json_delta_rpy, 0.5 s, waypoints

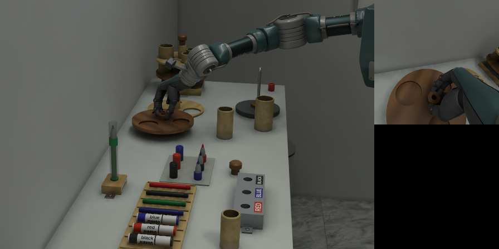R 670 200 58, 10 25 -96, 92 -38 0, 22, tips 15 25 124, 24 62 126, 7 63 125, -10 40 60, -21 40 54. Base. Camera -294 1729 723, 46 -81 -36, -86 -50 2

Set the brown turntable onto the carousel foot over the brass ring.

{"arm": {"position": {"x": -13.2, "y": -23.3, "z": 113.4}, "rotation": {"roll": 0.1, "pitch": -0.1, "yaw": 11.8}, "grip": 0.07, "thumb": {"thumb_x": 3.0, "thumb_y": 21.0, "thumb_z": -6.0}, "index": {"index_x": -2.1, "index_y": -9.5, "index_z": -3.5}, "middle": {"middle_x": -1.1, "middle_y": -9.5, "middle_z": -3.5}, "ring": {"ring_x": -0.4, "ring_y": 1.5, "ring_z": -3.5}, "little": {"little_x": -0.2, "little_y": 0.8, "little_z": -3.0}}}
